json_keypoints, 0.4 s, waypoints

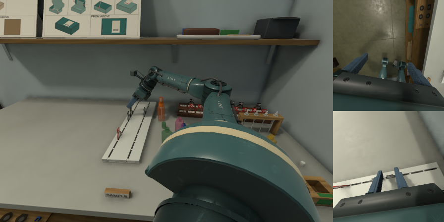R 494 -613 82, 64 22 -74, 33 -94 0, 32. L 520 169 247, 0 0 -100, 0 -100 0, 110. Base. Head -67 29. Camera 65 -83 407, 34 -80 -49, -92 -39 0
{"right": {"points": [417.6, -639.9, 171.0, 485.2, -588.7, 82.2, 502.5, -638.1, 82.3]}, "left": {"points": [519.9, 169.2, 367.1, 520.0, 104.2, 247.1, 519.9, 234.2, 247.0]}, "base": [0.0, 0.0, 0.000], "head": [-1.166, 0.509]}

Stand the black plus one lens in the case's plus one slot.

{"right": {"points": [417.6, -639.5, 148.4, 486.1, -590.8, 59.5, 501.7, -635.4, 59.7]}, "base": [0.0, -0.1, 0.000]}
